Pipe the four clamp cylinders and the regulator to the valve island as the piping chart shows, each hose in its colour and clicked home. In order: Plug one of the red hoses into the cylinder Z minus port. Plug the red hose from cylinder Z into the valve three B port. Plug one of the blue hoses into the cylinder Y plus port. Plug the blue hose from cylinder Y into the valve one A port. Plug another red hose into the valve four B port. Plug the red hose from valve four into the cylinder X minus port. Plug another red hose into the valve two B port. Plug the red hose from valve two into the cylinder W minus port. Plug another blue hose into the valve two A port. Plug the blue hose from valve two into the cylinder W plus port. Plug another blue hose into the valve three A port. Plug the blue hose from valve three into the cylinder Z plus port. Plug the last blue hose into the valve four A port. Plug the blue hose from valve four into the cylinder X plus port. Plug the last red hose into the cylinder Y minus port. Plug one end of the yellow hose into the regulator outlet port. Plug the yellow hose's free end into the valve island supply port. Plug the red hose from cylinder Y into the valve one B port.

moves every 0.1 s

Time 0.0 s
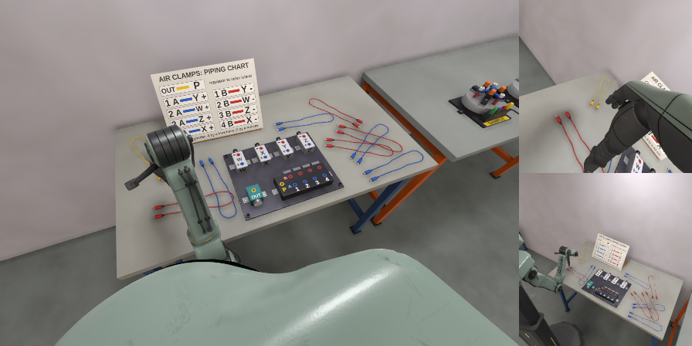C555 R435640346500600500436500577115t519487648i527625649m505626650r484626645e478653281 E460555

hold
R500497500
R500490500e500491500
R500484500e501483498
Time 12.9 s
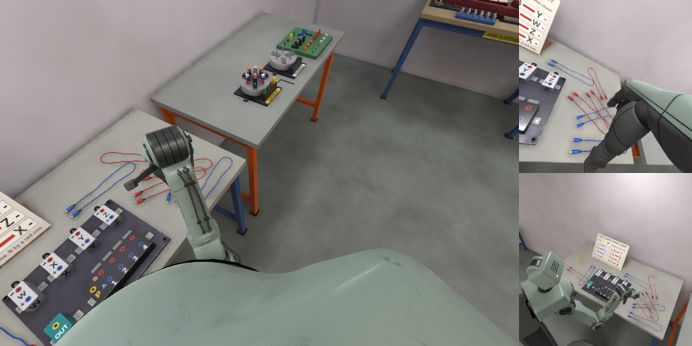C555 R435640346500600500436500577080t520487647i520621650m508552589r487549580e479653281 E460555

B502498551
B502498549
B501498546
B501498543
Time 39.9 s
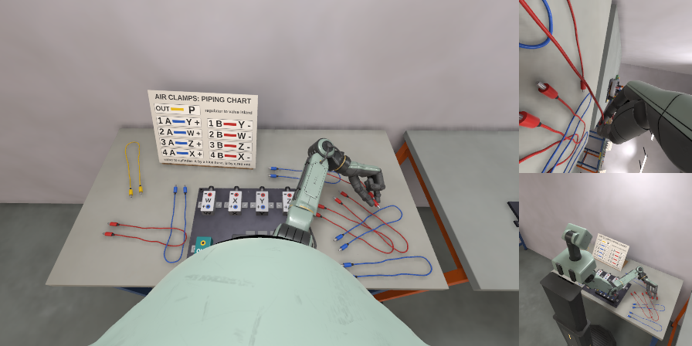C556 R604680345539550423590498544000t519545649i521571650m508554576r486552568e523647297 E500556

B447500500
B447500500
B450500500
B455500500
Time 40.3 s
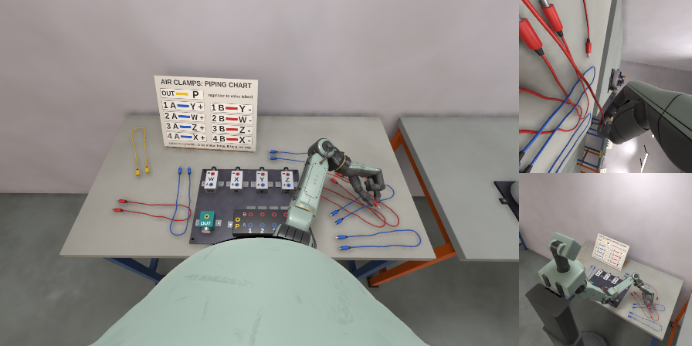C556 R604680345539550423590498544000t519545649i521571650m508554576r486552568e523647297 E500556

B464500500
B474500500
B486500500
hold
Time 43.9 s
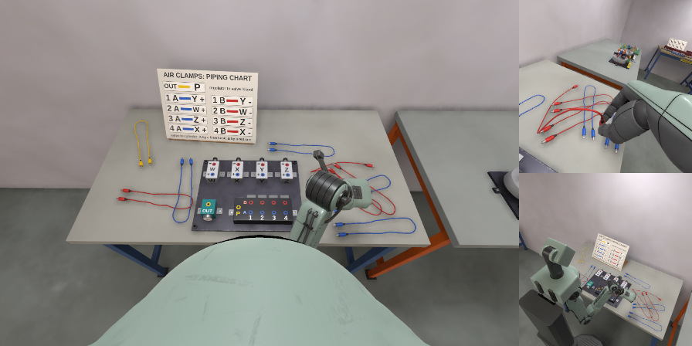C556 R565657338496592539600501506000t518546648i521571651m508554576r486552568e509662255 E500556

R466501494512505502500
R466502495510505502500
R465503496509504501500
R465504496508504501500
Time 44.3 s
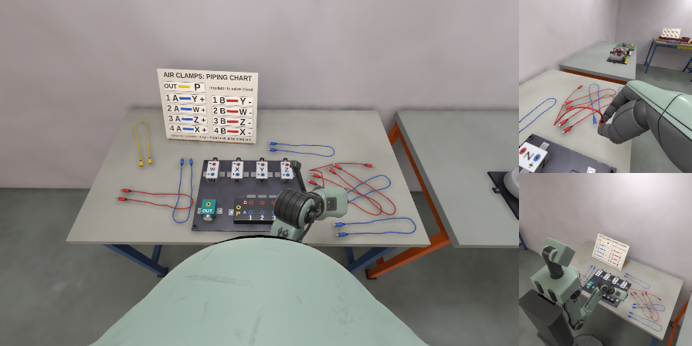C556 R550658337499585552600502499000t519546648i521571651m508554576r486552568e502662239 E500556

R465505495506504501500
R465506496504504501500
R466507497502503501500
R469511499499502501500t501524489
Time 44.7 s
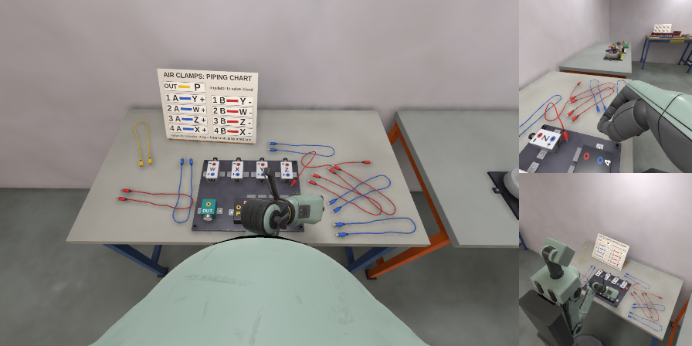C556 R534660335502582557600503492000t523552647i522564649m508554576r486552568e503661229 E500556

R474513502496501501500t497495502i499504502m500499514r501496512
R486509502t497499502i500501502
Ri500500501
R500501500i501495500
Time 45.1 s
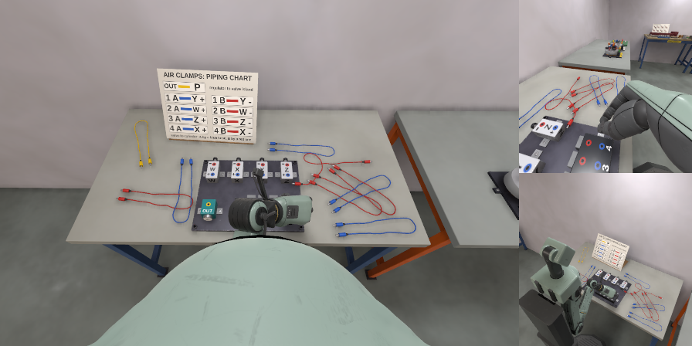C556 R529663335502584555600503492000t520549649i522566651m508553589r487548579e505661230 E500556

Rt500509497i501489497m500500499r500501500
R500500500500500500500t501519493i503482494m500500496r500501497
Rt501514495i502491497m500500497
Rt500494501i499511502r500500498
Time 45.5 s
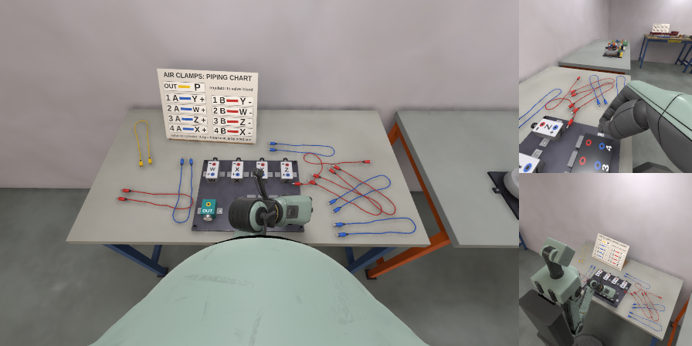C556 R529663335502584555600503492000t520551649i523565651m508553586r487549577e505661230 E500556

Rt499474504i497539503m500500502r500500501
Rt499451503i497555499m500500503r500500502
Rt500445498i499546496r500500503
Ri500524495
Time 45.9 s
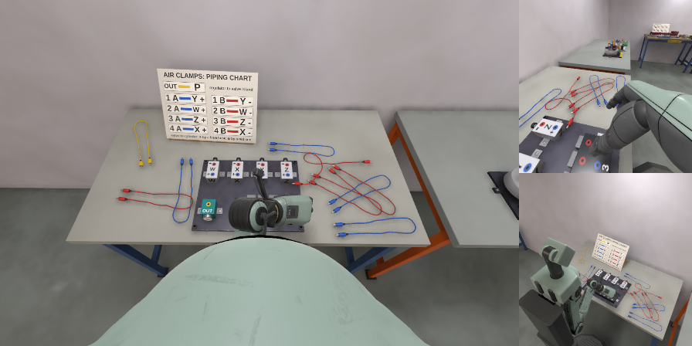C556 R529663335502584555600503492065t519501651i520619650m508553589r487549579e505661230 E500556

Rt501478495i500511497
hold
Rt500496499i500502499
Rt500506501i500494502
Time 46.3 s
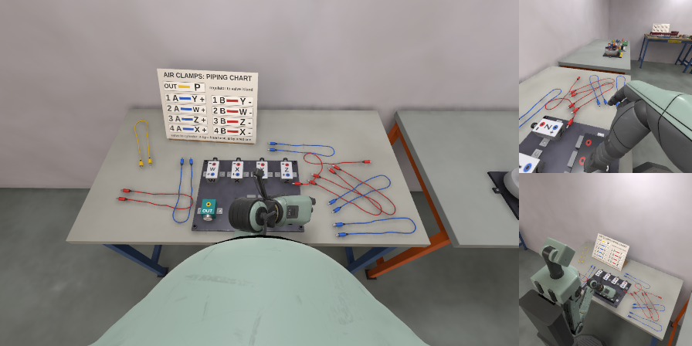C556 R529663335502584555600503492082t520487647i520625648m508553589r487549580e505661230 E500556

R504500502499498500500t500510502i500490502
R508499504498495500500t500513501i500488501
R515499507497492500500t500512500i500488500
R521500510496489500500t500510500i500490500
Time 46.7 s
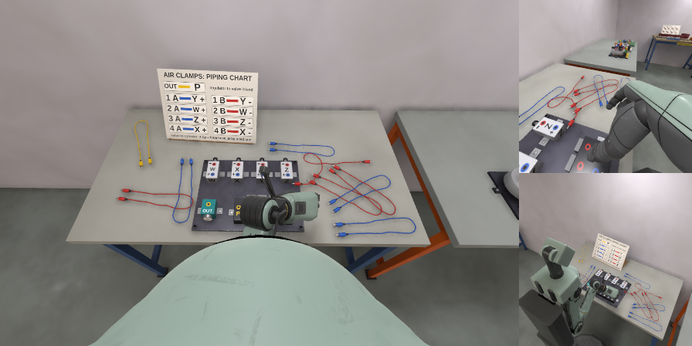C556 R534663338496586551600504501059t520503649i520610650m508553589r487549580e503661231 E500556

R525499512495486499500t500510500i500490500
R528499514494485498500t500509497i500489494
R530499515494484498500t500510490i500489488
R534498517494483498500t501511484i501490484
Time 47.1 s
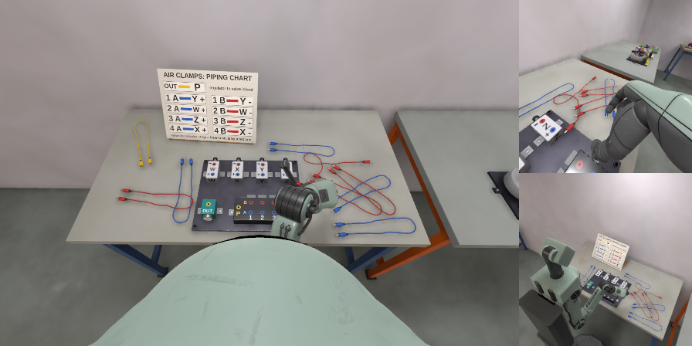C556 R546663344486590541597503525039t520516643i520595641m508553589r487549580e502662241 E500556

R537497519493482497500t502509483i502492486
R541496521493481496500i502491492
R545495522494481496500t501506495i502491497
R548494523495482496500t500508498i501494499
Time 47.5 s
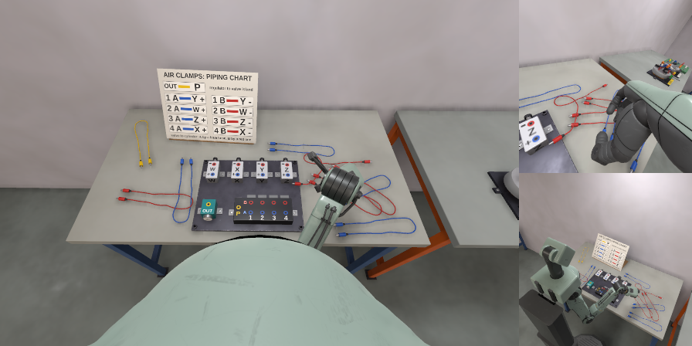C556 R565662353481595526585503552024t522524629i523583631m508553589r487549580e512661259 E500556

R549494524495483495500t500510500i501495500
R550495525495483494500i500496500
R550497526495483494500t500502500
R548500525496484494500i500498500
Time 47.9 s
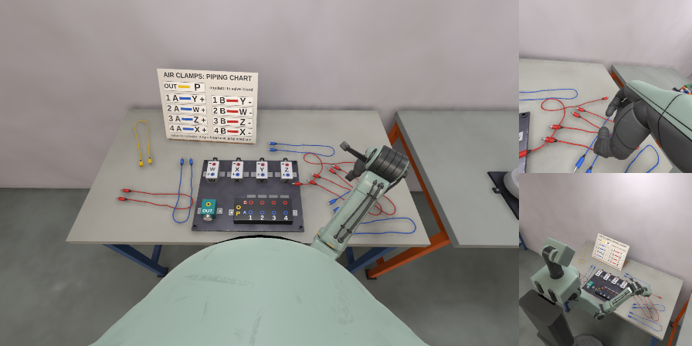C556 R587660363483598513568502573014t522532629i523579631m508553589r487549580e530654275 E500556

R545502523497484494500t500501500
R541502521497484494500t501500500
R536502519498486494500t501503498i501495498m500500499r500500499
R531502517498487494500t500501500i500499500m500500501r500499500
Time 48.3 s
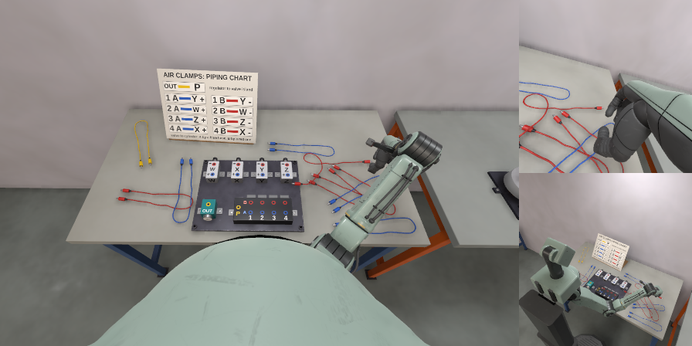C556 R603661371487599506552502586013t523533629i523578630m508553589r487549580e545644285 E500556

R527502515499488495500t500502499i500498499m499500500
R525502514499489495500t500501501i500502501m500500501
R524502512499490495500
R522501512499490495500
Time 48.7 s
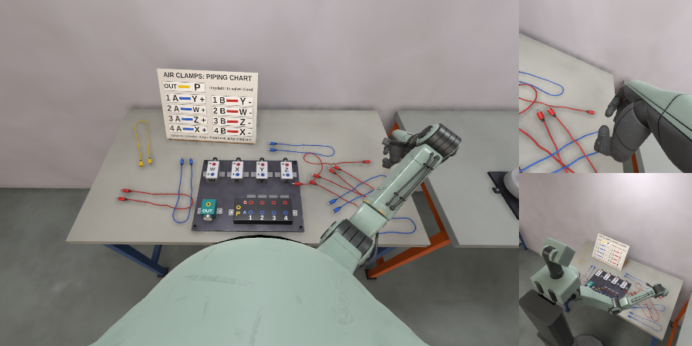C556 R617662377494600501533501594011t523535629i524577631m508553590r487548580e554635291 E500556

R519501511500491496500
R517501510500493497500
R513501508500494497500
R509500505500495497500
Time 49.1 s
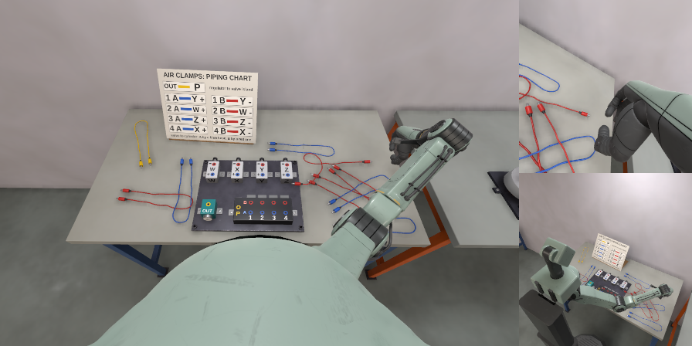C556 R624662381499600500522501597011t523535629i524578631m508553590r487548580e560628295 E500556

R506500503
hold
hold
hold
